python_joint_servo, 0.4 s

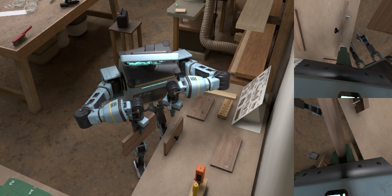R joints 122 46 -77 121 101 -103 136, 416 -186 1020, 1 0 -100, 86 51 1, 18. L joints 130 23 -84 120 105 -93 -132, 363 45 1019, 1 -1 -100, -76 -64 -1, 0. Torso joints 396. Base. Camera 1501 -459 2312, -70 21 -68, 34 94 -5
right.servo_j([2.134, 0.798, -1.336, 2.111, 1.764, -1.792, 2.374])
right.gripper.move(0.018)
left.servo_j([2.277, 0.395, -1.467, 2.093, 1.831, -1.627, -2.296])
left.gripper.move(0.000)
torso.move(0.396)
base.move(0.000, 0.000, 0.000)

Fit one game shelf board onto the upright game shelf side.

right.servo_j([2.136, 0.800, -1.334, 2.111, 1.766, -1.793, 2.373])
right.gripper.move(0.000)
left.servo_j([2.265, 0.385, -1.477, 2.077, 1.812, -1.622, -2.305])
left.gripper.move(0.040)
